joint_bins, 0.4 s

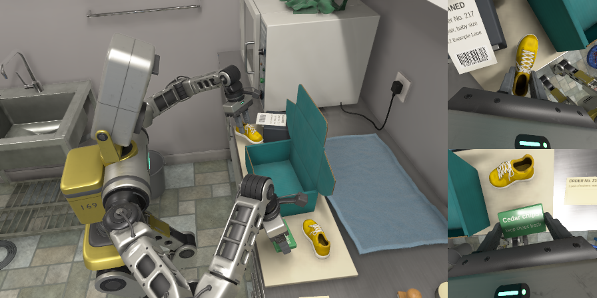R joints 90 67 -67 118 -93 99 48, 426 -282 1018, 31 1 -95, 3 -100 0, 85. L joints 76 50 -52 106 -92 101 2, 460 198 1007, 19 -24 -95, -78 -62 0, 29. Torso joints 351. Base. Camera 225 -728 1746, 12 74 -66, 98 -21 -6

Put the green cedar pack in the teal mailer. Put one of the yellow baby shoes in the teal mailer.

135 101 133 106 139 131 82 195 143 119 123 127 123 136 175 50 128 128 128 128
